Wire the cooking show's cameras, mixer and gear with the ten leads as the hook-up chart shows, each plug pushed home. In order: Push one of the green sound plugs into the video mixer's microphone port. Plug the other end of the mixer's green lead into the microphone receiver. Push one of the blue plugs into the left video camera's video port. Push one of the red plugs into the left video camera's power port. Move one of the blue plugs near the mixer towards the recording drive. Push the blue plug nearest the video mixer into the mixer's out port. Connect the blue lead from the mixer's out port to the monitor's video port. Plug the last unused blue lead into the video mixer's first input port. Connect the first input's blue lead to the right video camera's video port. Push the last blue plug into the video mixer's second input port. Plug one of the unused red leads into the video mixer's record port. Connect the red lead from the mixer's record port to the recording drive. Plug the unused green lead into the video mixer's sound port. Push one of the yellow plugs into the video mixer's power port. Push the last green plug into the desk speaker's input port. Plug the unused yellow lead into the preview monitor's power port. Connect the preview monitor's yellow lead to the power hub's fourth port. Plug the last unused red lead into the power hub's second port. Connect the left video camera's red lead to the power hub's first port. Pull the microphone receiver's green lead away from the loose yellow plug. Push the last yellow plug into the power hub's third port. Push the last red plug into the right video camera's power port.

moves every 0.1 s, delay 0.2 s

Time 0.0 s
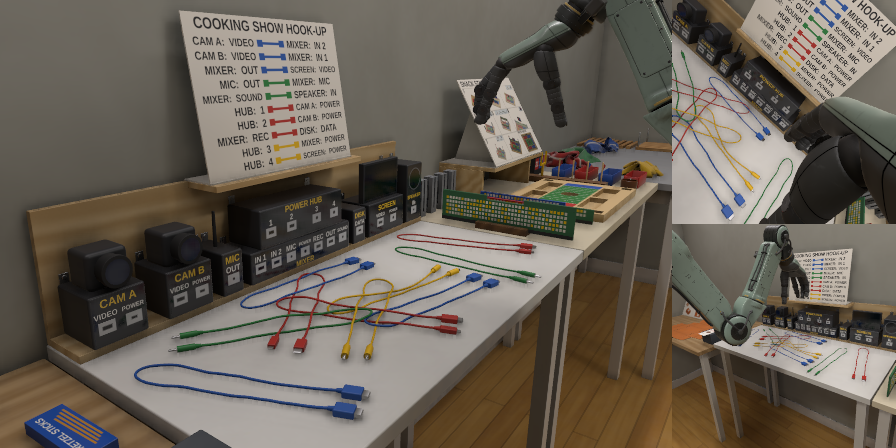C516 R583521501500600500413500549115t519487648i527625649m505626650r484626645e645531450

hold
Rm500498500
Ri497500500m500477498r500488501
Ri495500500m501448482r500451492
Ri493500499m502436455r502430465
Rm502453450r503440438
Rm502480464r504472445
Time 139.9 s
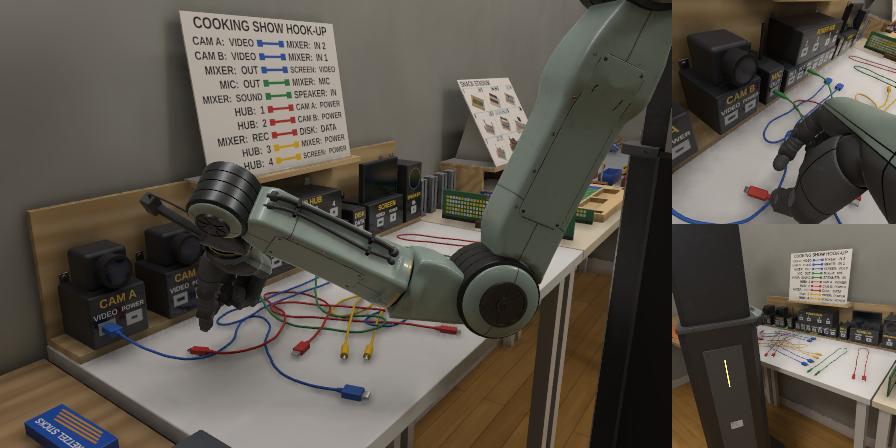C516 R455587441463592510534504594008t514537648i527575649m508553589r487549580e549566413

hold
Rt500495501i499507502
Rt501480503i497522503
Rt504464502i495534501
Rt506461500i494536497
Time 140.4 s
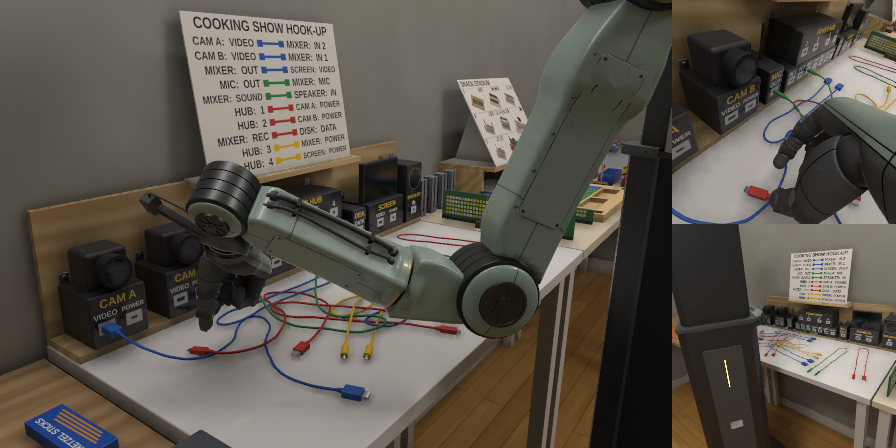C516 R455587441462592510535504594011t514536648i527579650m508553589r487549580e549566413

Rt505469496i495526495
hold
hold
hold
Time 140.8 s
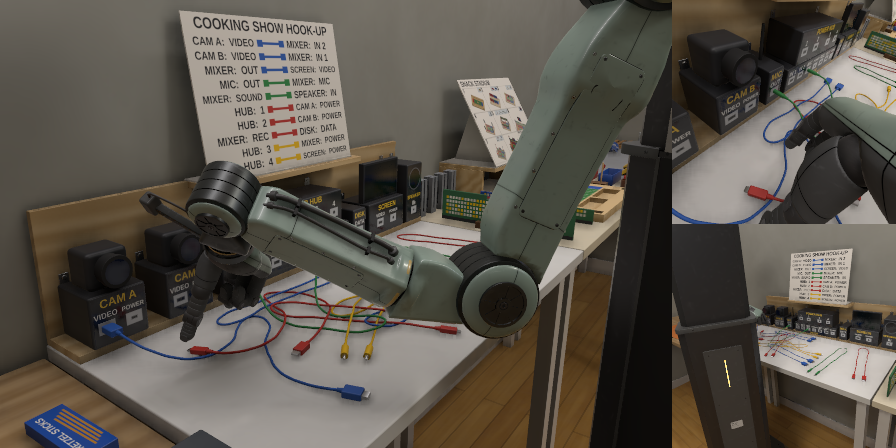C516 R455587441462592510535504594073t519495649i521620650m508553589r487549580e549566413

Rt500499500
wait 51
Rt500509502i500490502
Rt500512502i500487502
R500500500500501500500t500514501i500485501
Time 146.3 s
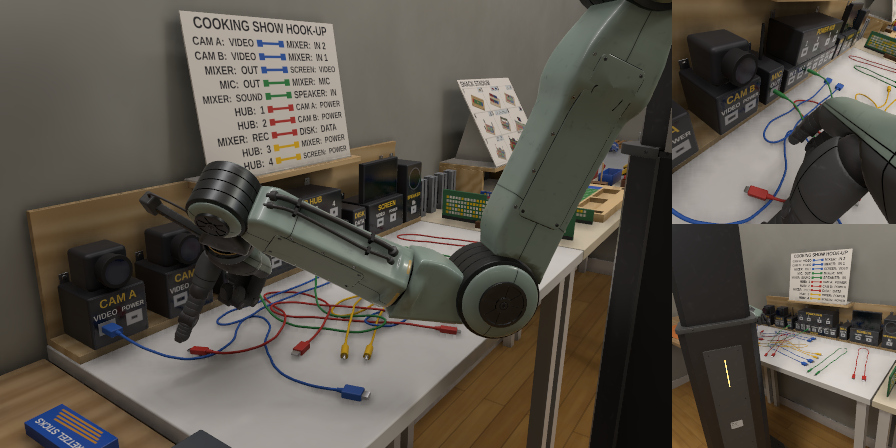C516 R455587441462592510535504594083t520487647i520625648m508553589r487549580e549566413

Rt500512500i500488500
R499501500500501500500t500509500i500489500
R499501500500501500500t500509500i500490500
R500501499500501500500t500510500i500490500
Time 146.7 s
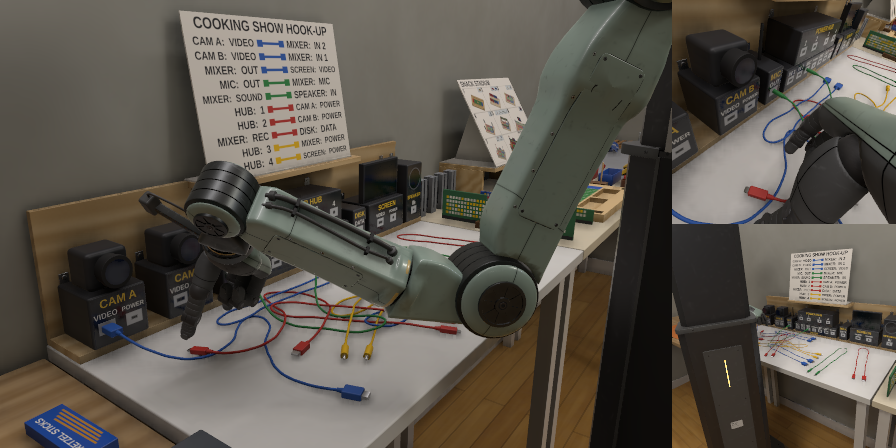C516 R455587442463592511536504593057t520504649i520606650m508553589r487549580e549566413

R500500499501502500500t500510500i500490500
R500500500t500510500i500489500
R500500500500501501500t500510500i500489500
R500501500500501501500t500509500i501489500
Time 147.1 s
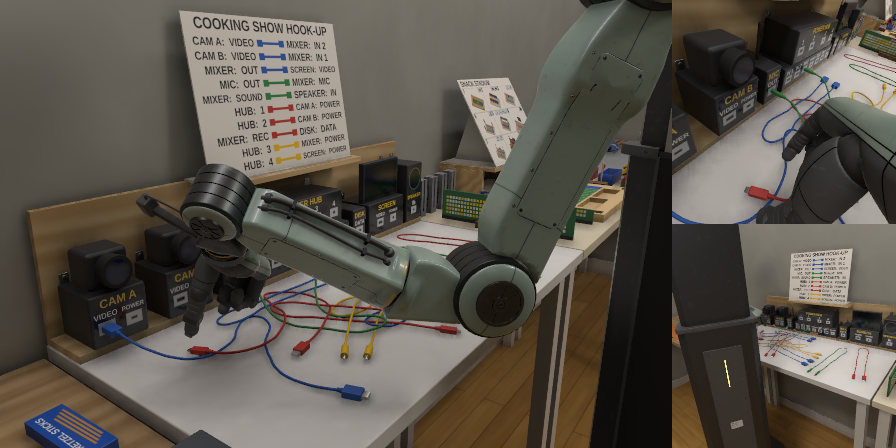C516 R454588441463592512538503592039t520515649i520594650m508553589r487549580e548566412

R500501500500502500500t500510500i501489500
Rt500510500i501493500
R500500499500501500500t500511500i500495500
R500501499500501500500t500503499i500496499
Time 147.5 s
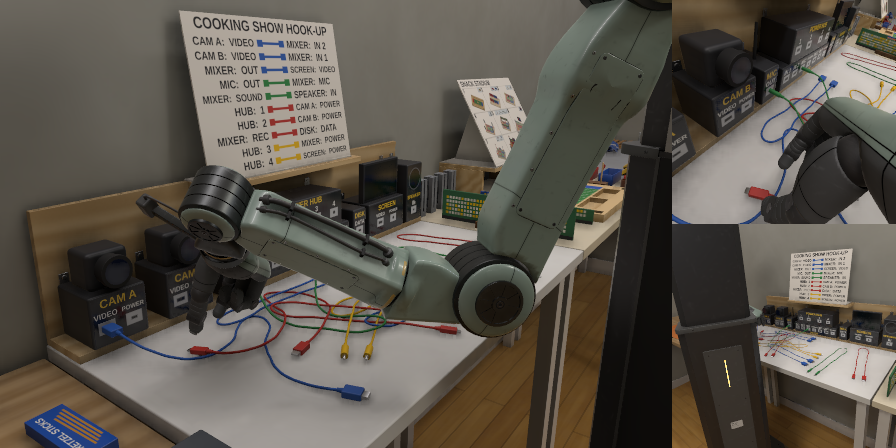C516 R454588441462592513540503592020t520527649i521580650m508553589r487549580e548566412

R500501500500501500500t501515495i502482495m500500498r500500497
R499500500500502500500t500502500i500499500m499500500r500499500
Rt500504500i500498500r499500500
R500500499501501500500t501515496i502489496m500500498r500500498
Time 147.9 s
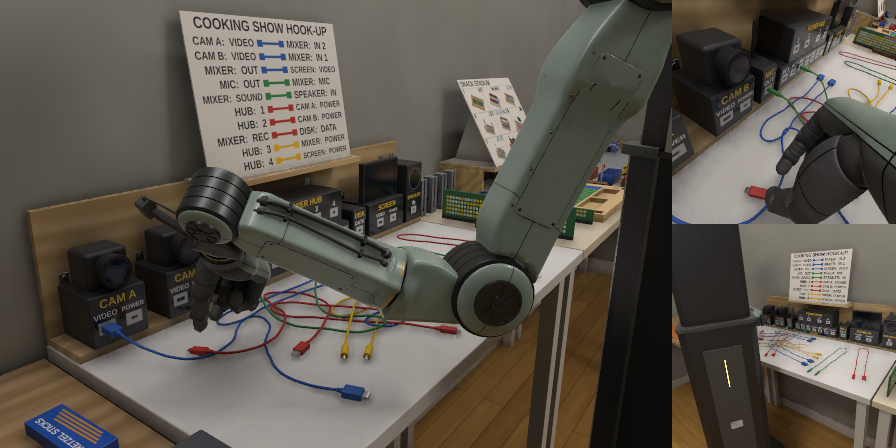C516 R454588441463592514542503591002t520540647i522568648m508553588r487549578e547565412

R500501499501501501500t499498501i499504501m500500501r500500501
R500501500500502501500
Rt499490503r500500502
R500501500500501500500
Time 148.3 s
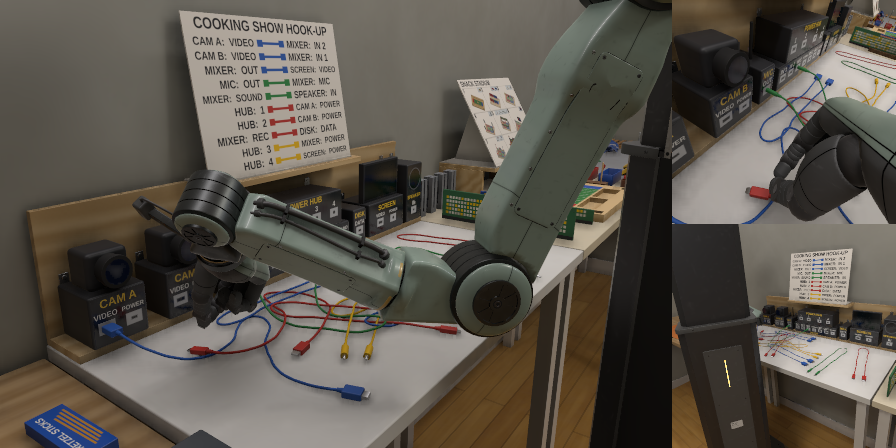C516 R454588441462591515543503590000t520544647i522568648m508553589r487548579e547565412

hold
R499502500500501500500
R499504500
R499505500
